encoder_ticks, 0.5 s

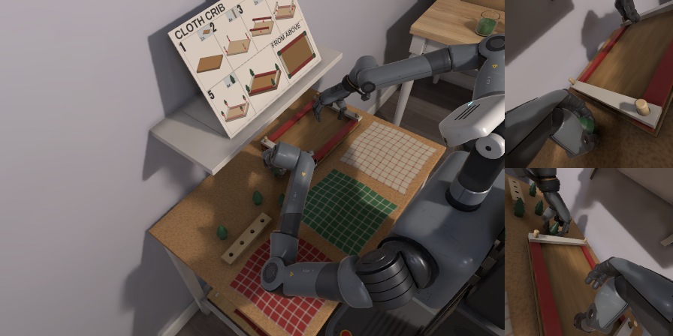R joints 96 93 -106 116 103 -33 -3, 574 -282 93, 0 0 -100, 79 62 1, 56, tips 17 10 123, 27 83 125, 6 83 125, -13 40 66. L joints 43 26 -48 102 28 -78 40, 594 -14 18, -2 1 -100, -91 41 2, 19, tips 17 -28 123, 25 -63 124, 6 -64 125, -13 -42 58. Torso joints 554. Base. Camera 15 584 1058, 49 -41 -77, -72 -69 -9
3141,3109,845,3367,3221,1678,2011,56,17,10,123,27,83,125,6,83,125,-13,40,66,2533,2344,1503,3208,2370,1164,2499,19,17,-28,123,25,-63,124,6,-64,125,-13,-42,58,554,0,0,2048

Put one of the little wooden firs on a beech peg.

3141,3109,845,3367,3221,1678,2011,56,17,10,123,27,83,125,6,83,125,-13,40,66,2535,2352,1513,3229,2370,1163,2494,4,17,-39,120,25,-58,122,6,-57,122,-13,-42,56,554,0,0,2048
